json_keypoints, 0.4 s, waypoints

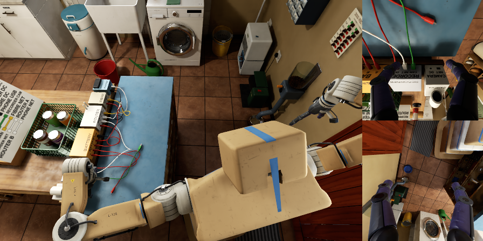R 227 -438 266, 0 0 -100, 0 100 0, 126, tips 0 -74 146, 0 74 147. L 230 642 114, 6 26 -96, -97 24 0, 100, tips 0 60 146, 0 -57 147. Base. Camera -54 227 1077, 47 -9 -88, -24 -97 -3
{"right": {"points": [227.4, -438.5, 385.8, 227.2, -511.3, 265.6, 227.3, -365.2, 265.9], "thumb": [0.0, -74.4, 146.1], "index": [0.0, 73.6, 146.7]}, "left": {"points": [222.7, 610.2, 229.5, 172.0, 656.4, 114.1, 288.6, 627.4, 113.9], "thumb": [0.0, 59.6, 146.0], "index": [0.0, -57.1, 146.5]}, "base": [0.0, 0.0, 0.000]}

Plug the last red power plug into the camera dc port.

{"right": {"points": [227.2, -438.6, 385.8, 227.1, -511.4, 265.6, 227.2, -365.3, 265.9]}, "left": {"points": [226.7, 597.8, 221.0, 182.8, 632.9, 105.3, 275.2, 626.5, 105.3], "thumb": [0.0, 48.8, 146.2], "index": [0.0, -38.1, 138.6]}}
